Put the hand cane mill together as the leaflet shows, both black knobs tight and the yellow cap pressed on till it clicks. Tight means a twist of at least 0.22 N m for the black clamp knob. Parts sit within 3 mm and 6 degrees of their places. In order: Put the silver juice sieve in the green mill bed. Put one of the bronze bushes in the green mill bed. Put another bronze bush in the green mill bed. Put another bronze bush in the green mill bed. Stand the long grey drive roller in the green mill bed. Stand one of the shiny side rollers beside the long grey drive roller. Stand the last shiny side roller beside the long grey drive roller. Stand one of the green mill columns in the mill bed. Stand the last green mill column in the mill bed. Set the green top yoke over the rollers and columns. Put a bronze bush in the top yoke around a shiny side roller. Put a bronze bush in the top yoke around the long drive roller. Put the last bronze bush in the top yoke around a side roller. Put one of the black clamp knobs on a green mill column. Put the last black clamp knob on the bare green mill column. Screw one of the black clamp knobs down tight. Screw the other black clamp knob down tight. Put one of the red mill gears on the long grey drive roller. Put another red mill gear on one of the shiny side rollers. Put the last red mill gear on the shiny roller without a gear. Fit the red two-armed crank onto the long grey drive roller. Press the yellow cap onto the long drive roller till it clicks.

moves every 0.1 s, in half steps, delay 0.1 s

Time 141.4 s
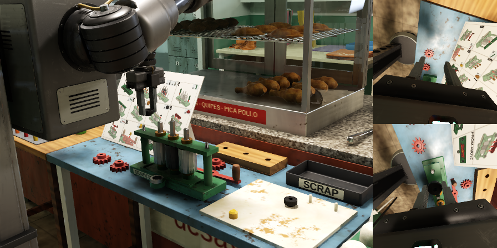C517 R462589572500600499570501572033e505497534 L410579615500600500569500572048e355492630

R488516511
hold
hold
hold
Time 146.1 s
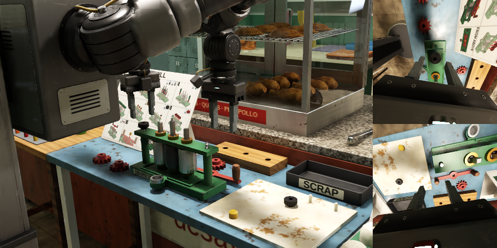C517 R519592531500600500421500561051e547492486 L459591574499600500586501552051e421496614

R578556444501426498500e537556424
R578562441500426500500e533566423
R577566442500426500500e527568423
R574568445501426498500e521570428
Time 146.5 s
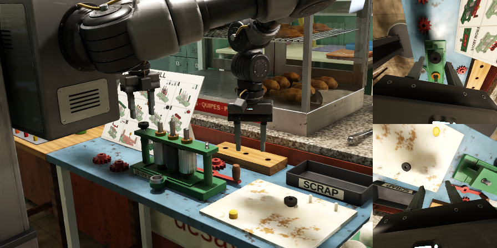C517 R536604519499600500401499514051e555502471 L459591574500600500586500552051e421496614

R572566448501432498500e514562435
R565562453498446499500e509546450
R554554460500462500500e504544459
R541542472501480498500e502540467
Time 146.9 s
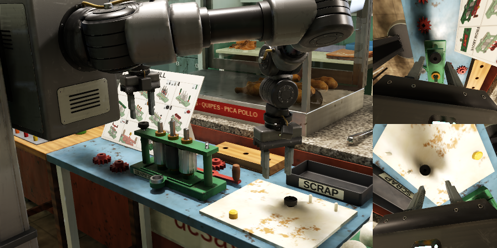C517 R550618508499600500405499468051e558515458 L459591574500600500586500552051e421496614

R528530480
hold
R503504497
hold
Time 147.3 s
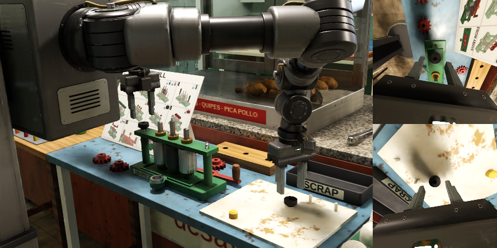C517 R557624504500600500408500460051e558520453 L459591574500600500586500552051e421496614

hold
R500514500
R501530498
R501538498
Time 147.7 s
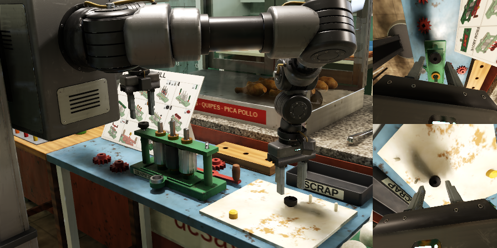C517 R557625504500600500408500460051e558521453 L459591574500600500586500552051e421496614

R500534500500500500491
R499524502
R497516500
R498508499
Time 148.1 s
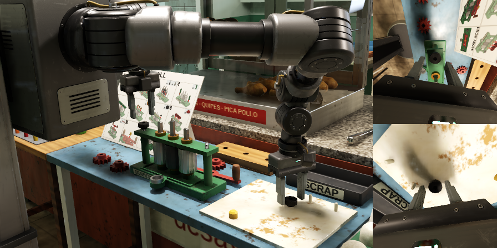C517 R557632504500600500408500460042e558525455 L459591574500600500586500552051e421496614

hold
hold
R500500500500500500460
R500500500500500500460
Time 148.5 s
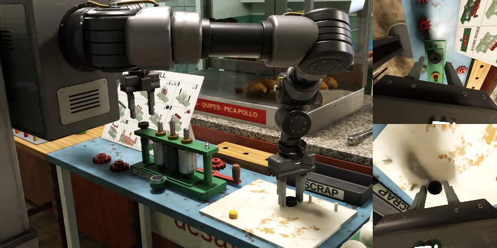C517 R557633504500600500408500460042e558526455 L459591574500600500586500552051e421496614

R500500500500500500490
R500500500500500500490
R500500500500500500490
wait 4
R500490500 L500508500500502500492
R497480500 L502516501
R482472508500498500500 L500522500
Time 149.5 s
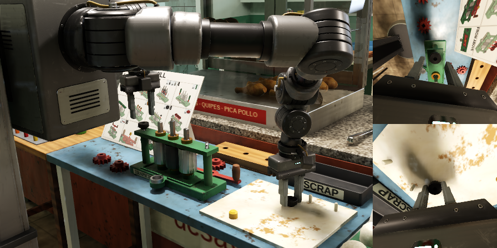C517 R557632504500600500408500460032e558526455 L459592574500600500586500551047e421496614

R464470517500492500500 L500524500
R448460529500484500500 L500524500
R437450533499478502500 L499522502e507512498
R430438537499474502500 L499516502
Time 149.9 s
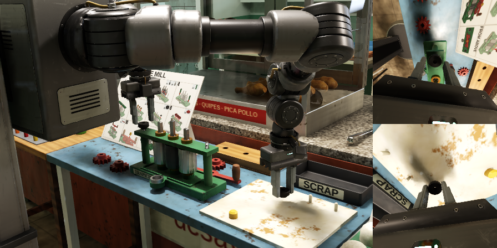C517 R551626506500600501411500455032e558522456 L459597574500600500586501551043e423500615

R426432536500470500500 L498512499
R429430536500470500500
R429428536500470500500e488448553
R426430536499470502500
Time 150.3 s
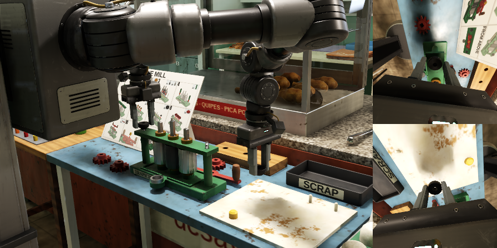C517 R536613514500600501421501438032e558515465 L459599574500600500586501551043e423501615

R423432539499470502500
R422436541499470502500
R420444539500470500500
R426458536500474500500
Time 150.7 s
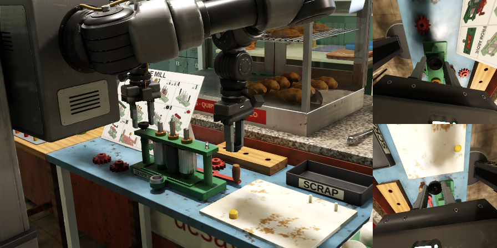C517 R521599522500600500436500423032e554504477 L459599574500600500586500551043e423502614

R434474533500480500500
R451490526
R466500518
R482504508e490496521
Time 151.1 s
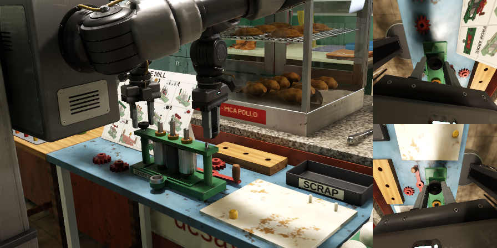C517 R508593528500600500447500415032e548500490 L459599574500600500586500551043e423502614

L500500500
L500500500
hold
hold
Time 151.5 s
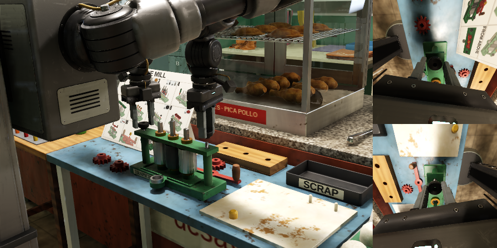C517 R506594529500600500447500415032e547499493 L459599574500600500586500551043e423502615

R500506500
R501512498
R500514497
R500514500
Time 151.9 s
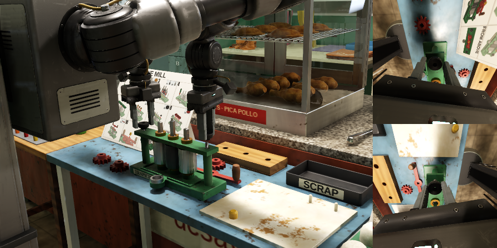C517 R506595529500600500447500415032e547500493 L459599575500600500586500551043e423502615

R500516500
R500518500
R500516500
R500514500
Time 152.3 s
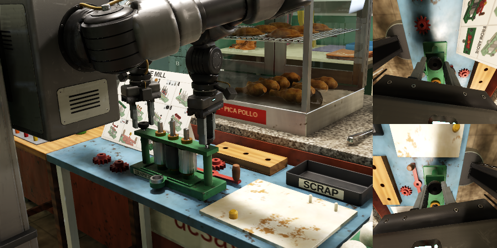C517 R506599529500600500447500415032e547503493 L459599575500600500586500551043e423501615

R500508500
hold
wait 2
L500500500500500500460
L500500500500500500460
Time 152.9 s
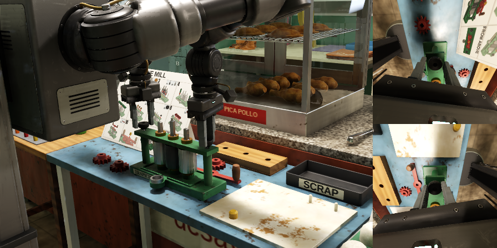C517 R506600529500600500447500415032e547504494 L459599574500600500586500551043e423502615

L500500500500500500460
L500500500500500500468
hold
hold
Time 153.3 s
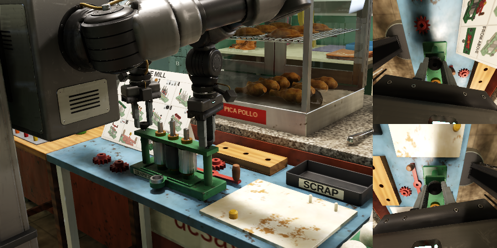C517 R506600529500600500447500415032e547504494 L459599575500600500586500551031e423502615

R500504500500508500500 L498500499500508500500
R500504500500522500500 L500502500500522500500
R500504500500550500500 L500502500500550500500
R500504500500586500500 L498502499500586500500e504486493
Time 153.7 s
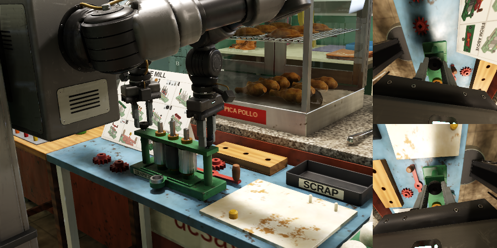C517 R506600529500600500439500421032e547504494 L459599575500600500591500542031e423501615

R500504500500610500500 L498502499500610500500
R500504500500620500500e503504500 L498502499500618500500
R500502500500620500500 L498502499500620500500
R500502500500620500500 L498502499500620500500
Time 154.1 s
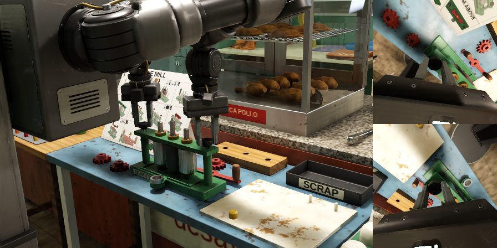C517 R506600529500600500401500484032e548505494 L459599575500600500595500469031e424499614

R500502500500622500500e500504500 L498502499500620500500
R500502500500622500500 L498502499500620500500
R501502498500620500500 L498502499500620500500e505486491
R501502498500620500500 L498502499500620500500
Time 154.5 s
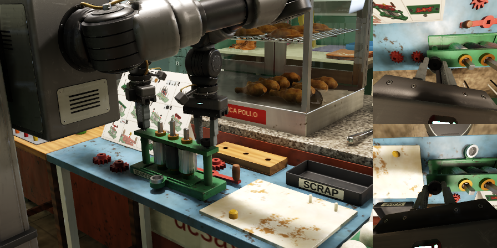C517 R506600529500600500422500562032e548506494 L459599575500600500541500409031e424497613

R501502498500622500500e499488502 L498502499500622500500
R501502498500622500500e493478505 L497502500500620500500
R501502498500622500500 L497500500500620500500
R501502498500620500500 L497500500502620501500e506486490
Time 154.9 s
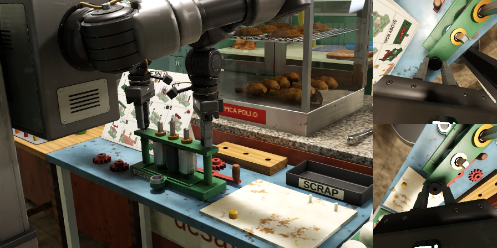C517 R506600529500600500493500600032e547504494 L459599574501600500460500408031e425494611

R501502498499620502500 L497500500502622501500e506482490
R501502498500620500500 L497500500502620501500
R501502498500620500500 L499500502502620501500e506484487
R500502500500620500500e500502500 L499500502502618501500
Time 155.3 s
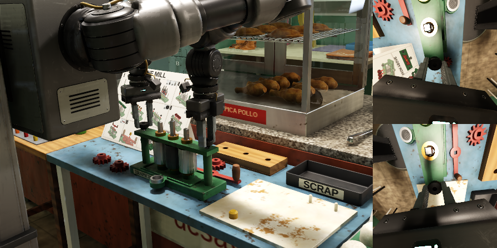C517 R506600529500600500570500572031e548505494 L459599574500600500405500469031e426491609

R500502500500620500500 L499500502500618500500
R500502500500620500500 L499500502500620500500
R500502500500596500500 L499500502500596500500e506484487
R500500500500550500500 L500500500502550501500
